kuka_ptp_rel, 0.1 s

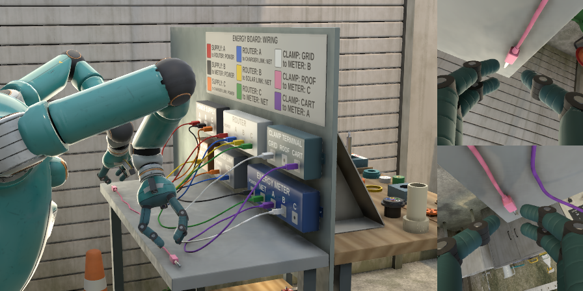R joints 130 40 -113 119 100 -94 118, 378 -193 46, 4 -67 -74, 93 -25 27, 22, tips 0 -20 145, 12 19 147, -12 19 147. L joints 126 79 -123 133 75 -96 97, 375 397 49, 3 67 -74, -93 -24 -26, 23, tips 0 21 145, 12 -19 146, -12 -19 146. Torso joints 425. Base. Camera 27 -1455 510, 34 92 -19, 94 -35 -1

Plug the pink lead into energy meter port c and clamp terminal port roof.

R: PTP_REL {A1 -0.30, A2 0.63, A3 -0.41, A4 0.42, A5 -0.70, A6 0.20, A7 -0.09}
R: GRIP(22.3)
L: PTP_REL {A1 -0.53, A2 0.10, A3 -0.19, A4 -0.27, A5 -0.65, A6 0.36, A7 -0.13}
L: GRIP(22.7)
